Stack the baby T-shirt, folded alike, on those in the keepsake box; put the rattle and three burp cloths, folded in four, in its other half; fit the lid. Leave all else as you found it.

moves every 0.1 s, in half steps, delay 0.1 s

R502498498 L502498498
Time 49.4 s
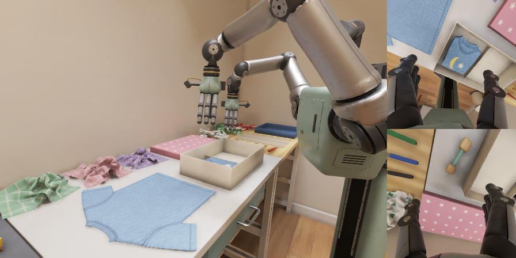C512 R551550544500600500482500402126t500425645i523574647m500574647r477574647e625461555 L512528448500600500518500598126t500576645i523426647m500426647r477426647e551449380

R502494498 L502494498
R502482498e496484500 L502482498e498484502
R502466498e496466500 L502466496e498468502
R502452496e496456498 L502454496e500458502
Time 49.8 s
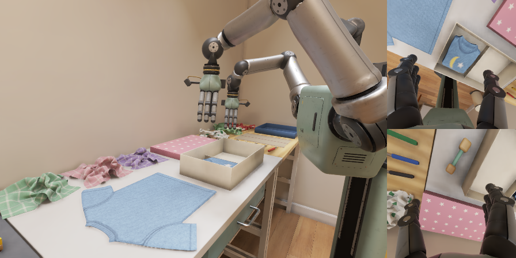C512 R551547544500600500482500402126t500425645i523574647m500574647r477574647e625459555 L512525448500600500518500598126t500576645i523426647m500426647r477426647e552448381

R502444496e498454496 L502446496e505456507
R502450498e498456498 L502452498e503458506
R502458498e496460500 L502458498e500462504
R500460498e496460500 L500462498e498464504
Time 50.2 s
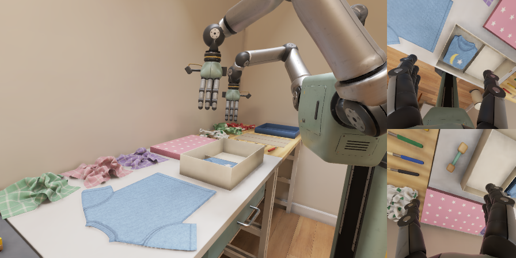C512 R551535544500600500482500402126t500425645i523574647m500574647r477574647e625447555 L513514448500600500518500598126t500576645i523426647m500426647r477426647e553436381

R500460498e496462500 L500462498e498464502
R502460498e496462502 L502462496e498462502
R502462498e496460502 L502462496e498462502
R502470498e494464503 L502468498e492466501
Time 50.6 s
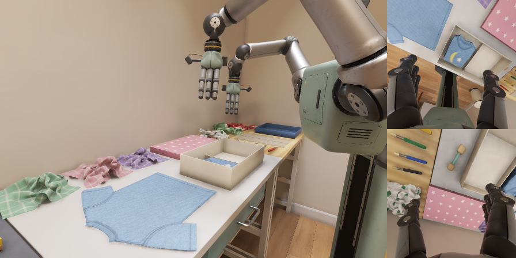C512 R551528544500600500482500402126t500425645i523574647m500574647r477574647e625441555 L512506448500600500518500598126t500576645i523426647m500426647r477426647e552429381

R502482498e494476503 L502482498e492478501
hold
hold
hold
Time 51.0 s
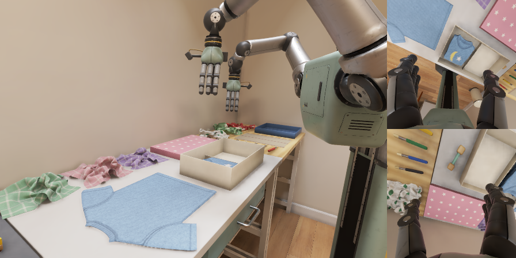C512 R551525544500600500482500402126t500425645i523574647m500574647r477574647e625436555 L512504448500600500518500598126t500576645i523426647m500426647r477426647e551424381

hold
R502496496
B501503498
B502510495
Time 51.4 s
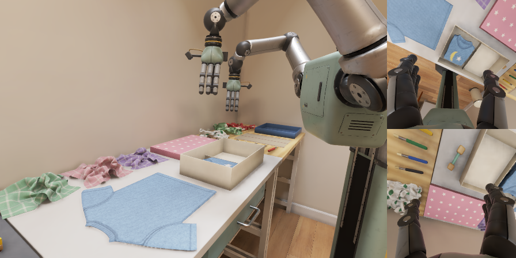C512 R551525544500600500482500402126t500425645i523574647m500574647r477574647e625436555 L513503448500600500518500598126t500576645i523426647m500426647r477426647e551424381

B503519490
B505528485
L501498490 B508536480
B509544476
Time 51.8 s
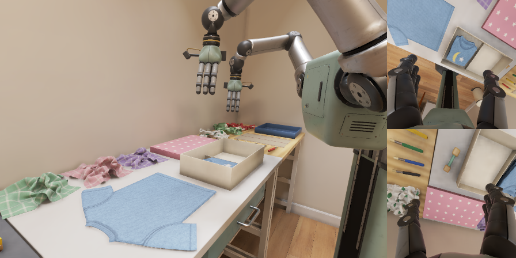C512 R552525538500600500479500402126t500425645i523574647m500574647r477574647e625435548 L510503443500600500522500598126t500576645i523426647m500426647r477426647e547424375

B510550472
B512555469
B513560467
B514564465
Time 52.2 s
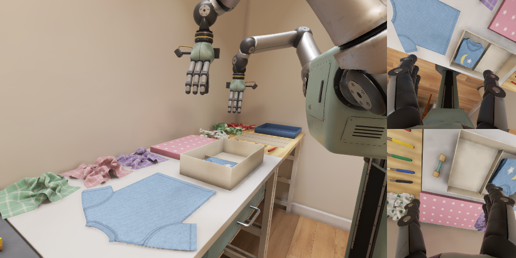C512 R553525523500600500470500405126t500425645i523574647m500574647r477574647e627435528 L503503432500600500530500595126t500576645i523426647m500426647r477426647e535424362

B515566463
B515566463
B514566463
B514564464
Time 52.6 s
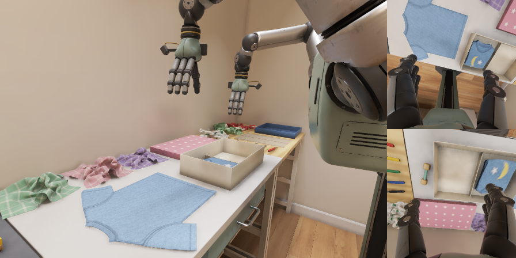C512 R552525504500600500459500409126t500425645i523574647m500574647r477574647e626435501 L491503419500600500541500591126t500576645i523426647m500426647r477426647e516424347

B514563465
B512559468
B511554471
B510547474
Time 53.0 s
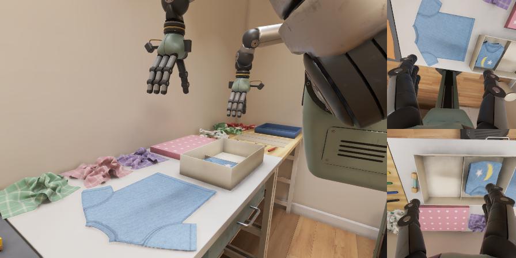C512 R549525486500600500450500413126t500425645i523574647m500574647r477574647e623436475 L480503409500600500550500586126t500576645i523426647m500426647r477426647e497424334

B509540477
B507532482
B504524487
B502515491
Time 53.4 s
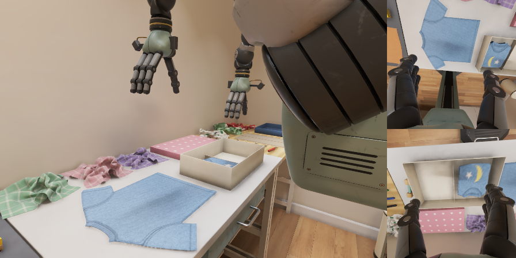C512 R546525476500600500445501417126t500425645i523574647m500574647r477574647e619436459 L473503403500600500556500583126t500576645i523426647m500426647r477426647e484424327

B501507496
hold
hold
hold
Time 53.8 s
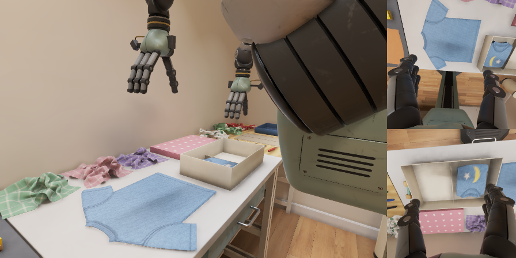C512 R547525474500600500444500417126t500425645i523574647m500574647r477574647e618436455 L472503402500600500557500582126t500576645i523426647m500426647r477426647e481424325

hold
hold
hold
hold
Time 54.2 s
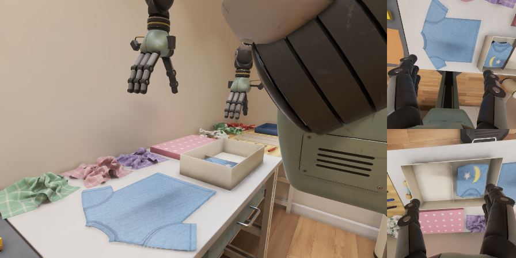C512 R546525474500600500444500417126t500425645i523574647m500574647r477574647e618436455 L472503402500600500557500582126t500576645i523426647m500426647r477426647e481424325

hold
hold
hold
R502498498500500502500
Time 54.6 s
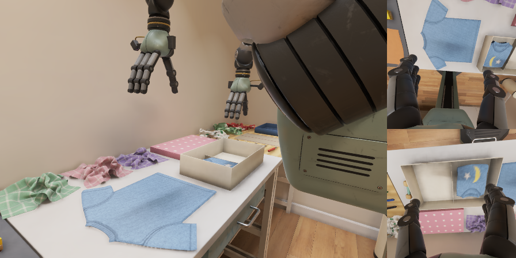C512 R546525475500600500444500417126t500425645i523574647m500574647r477574647e618436455 L472503402500600500557500582126t500576645i523426647m500426647r477426647e481424325

R506498499498502504500
R510498499498502504500
R510500501497502506500
R512502501497502506500
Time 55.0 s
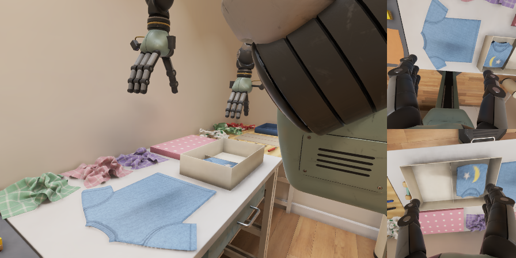C512 R548525475498600499443498418126t500425645i523574647m500574647r477574647e621437455 L472503402500600500557500582126t500576645i523426647m500426647r477426647e481424325

R512502501495502508500e524514500
R512502499495504510500e528516499
R512504497495504510500
R513508495493502511500
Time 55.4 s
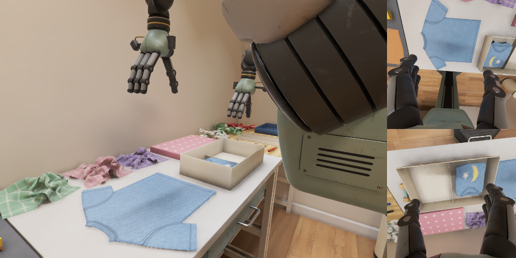C512 R550526476491599495441491420126t500425645i523574647m500574647r477574647e627441455 L472503402500600500557500582126t500576645i523426647m500426647r477426647e480424325

R511510495491500513500
R507512493491500513500
R503514490491500513500
R497516486491498515500
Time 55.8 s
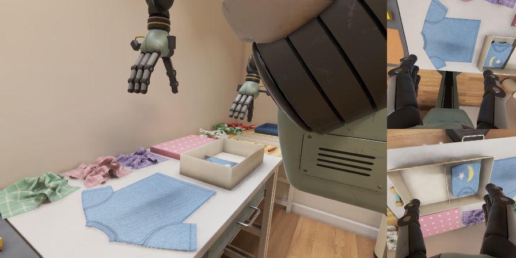C512 R552529475481598488442480421126t500425645i523574647m500574647r477574647e636450457 L472503402500600500557500582126t500576645i523426647m500426647r477426647e480424325

R492516481490496517500
R486518475488492517500e521558514
R481518472488490517500e516562518
R473518467488488519500e510566519
